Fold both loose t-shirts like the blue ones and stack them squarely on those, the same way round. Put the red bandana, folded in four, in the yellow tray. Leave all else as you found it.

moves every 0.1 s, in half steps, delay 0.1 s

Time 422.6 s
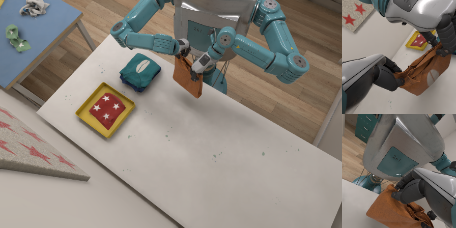C570 R501724406500600500574500567003t519539624i521558626m504557625e432707425 L521724380500600500580500560001t515458622i522441625m504442625e606692372

B475433536
B474434535
B475435534
B476437533
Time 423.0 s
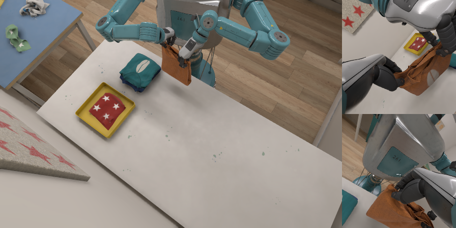C570 R484724422500600500566500575003t519539624i521558626m504557625e414707433 L507724398500600500573500569001t515458622i522441625m504442625e593692399

B477440532
B478443531
B479446529
B481450526
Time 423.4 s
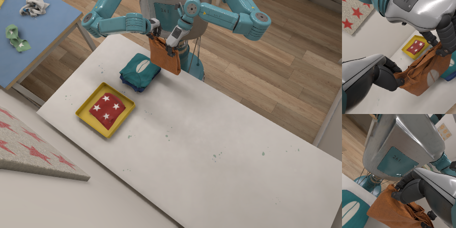C570 R468724434500600500559500581003t520539624i521558626m504557625e398707438 L494724413500600500566500575001t514458622i522441625m504442625e579692422

B482454524
B484459522
B486465519
B488471516
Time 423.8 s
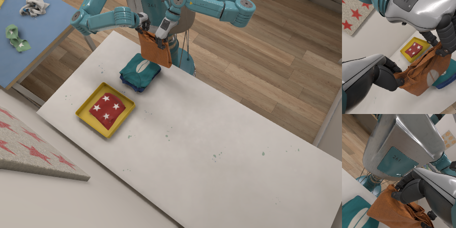C570 R456724442500600500553500585003t520539624i521559626m504557625e386707441 L482724423500600500560500580001t514458622i522441625m504442625e568692437

B490476513
B493482509
B495488506
hold
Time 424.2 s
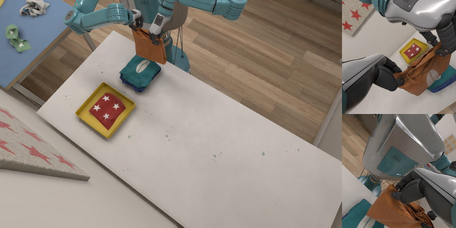C570 R449724446500600500550500587003t520539624i521559626m504557625e380707442 L476724427500600500557500582001t514458622i522441625m504442625e562692444

hold
hold
hold
hold
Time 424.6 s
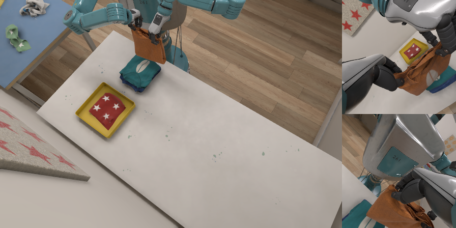C570 R449724446500600500550500587003t520539624i521559626m504557625e380707442 L476724427500600500557500582001t514458622i522441625m504442625e562692444

hold
hold
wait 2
R500500506 L498500504
R500500514500502500500 L496502510500502500500
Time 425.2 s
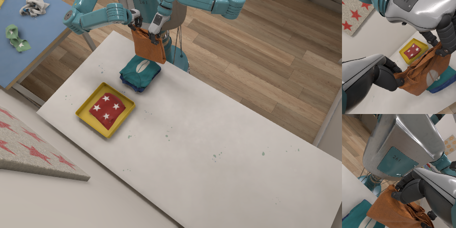C570 R449724446500600500550500587003t520539624i521559626m504557625e380707442 L476724428500600500557500582001t514458622i522441625m504442625e562692444

R498502520500504500500 L496504514500504500500
R499504524500504500500 L494506518500506500500
R501508526500504500500 L494510518500506500500
R501510528500504500500 L492512520500506500500
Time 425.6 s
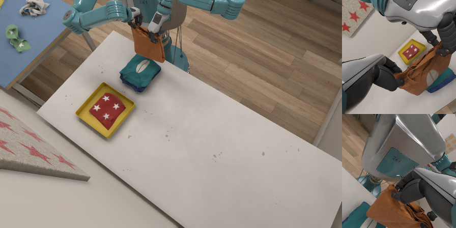C570 R449725450500600500552500586003t520539624i521559626m504557625e378708443 L475725431500600500560500580001t514458622i522441625m504442625e562693443

R499512526502506500500 L492514518500506500500
R497514522500506500500 L494516516500506500500
R498516518500506500500 L496520512502506500500
R498518514500504500500 L496520508502506500500
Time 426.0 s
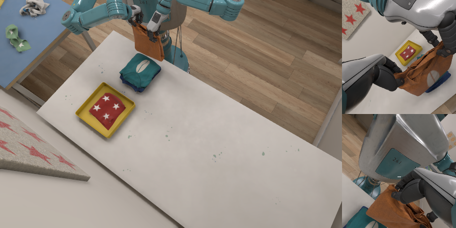C570 R448727455500600500555500583003t520539624i521559626m504557625e376710445 L474728435500600500563500577001t514458622i522441625m504442625e561695443

R498520508502504500500 L498522504500506500500
R496524502 L498526502
R496530500 L498532500
R498534498 L498534498
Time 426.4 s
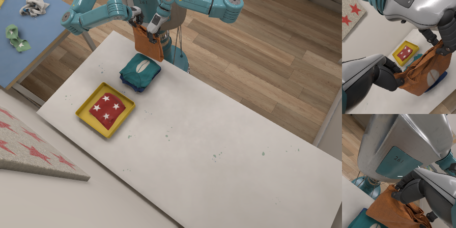C570 R448732457500600501557500582003t520539624i521559626m504557625e374713446 L473734435500600500566500575001t514458622i522441625m504442625e561698443

R498534498 L496534498
R496530498 L496530496
R492524494 L494524492502500498500
R490520488 L494518488504500496500
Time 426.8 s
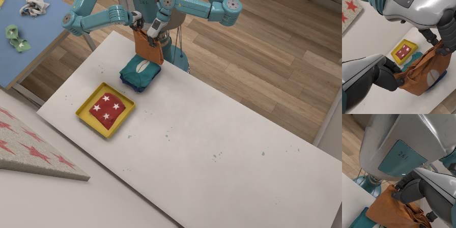C570 R447739456500600501557499582003t520539624i521559626m504557625e372717448 L472740435500600500566500575001t514458622i522441625m504442625e561702443

R488516480502500498500 L490516482504498496500
R483514476 L483514476504498496500
R479512472502502498500 L481512472504500496500
R477510469 L479510470506500496500
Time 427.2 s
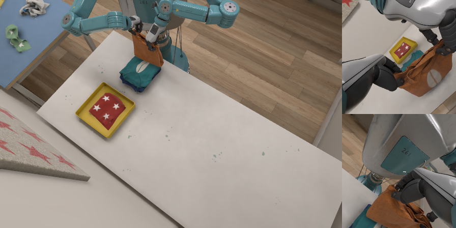C570 R444742452501600502557498582003t520539624i521559626m504557625e370719450 L470744431503600504565495576001t514458622i522441625m504442625e556704441

R477510465e486494506 L477510467506498496500
R475510463502500498500 L475510465504498496500
R475510463 L477510465504500496500
R475512465502502500500 L479510466504500496500e474496491
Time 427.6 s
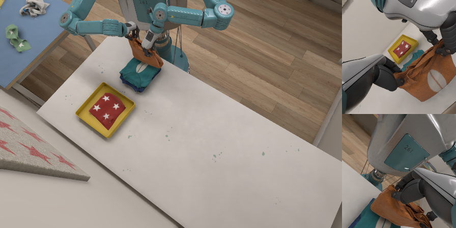C570 R439745445503600503558496581003t520540624i521559626m504557625e367719451 L465746424506600508564490576001t514458622i522441625m504442625e550704439

R477514467502502500500t498521491 L479512468504500498500e474496493
R479516468 L481514470504498498500
R481518472500500498500 L483518474506498496500
R483520474502502498500 L483520474506498494500
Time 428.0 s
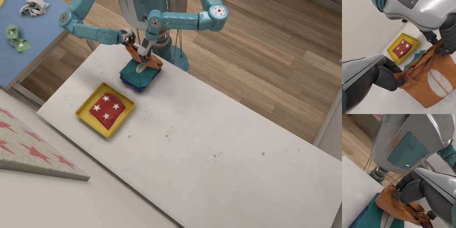C570 R435748438503600505559494581003t520540624i521559626m504557625e366719452 L461749417509599512563486576001t514458622i522441625m504442625e544704437

R483522472 L483522474506498494500
R483524472502502500500 L485524474504498496500m500506497
R483526474 L485526476504498496500
R485528476502502498500 L485526476506498496500
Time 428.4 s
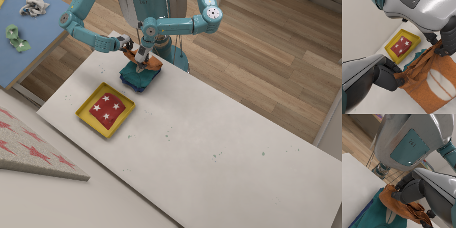C570 R431753432504600506560492580003t520540624i521559626m504557625e367721453 L458754412512598516562480576001t514458622i522441625m504442624e538706436

R485528476 L487528478506498496500
R485528476502502498500 L488528480506498494500
R487526478 L488528480504498494500
R488528480 L490526480504498496500
